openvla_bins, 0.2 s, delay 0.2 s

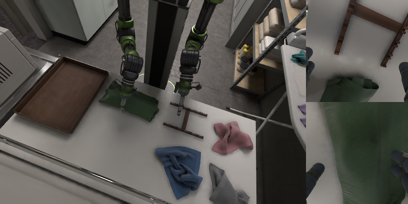R -136 -5 821, -10 49 87, 37 -79 49, 103, tips 0 -60 146, 12 60 147, -12 60 147. L 135 -4 795, -11 60 79, -5 79 -61, 126, tips 0 75 145, 12 -74 147, -12 -74 146. Base. Camera 1628, 9 -48 -87

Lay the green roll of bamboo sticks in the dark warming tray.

127 132 135 128 128 128 213 128 124 127 128 131 127 128 131 127 128 128 128 128 128 128 255 128 128 128 128 128 128 128 128 128 128 128 128
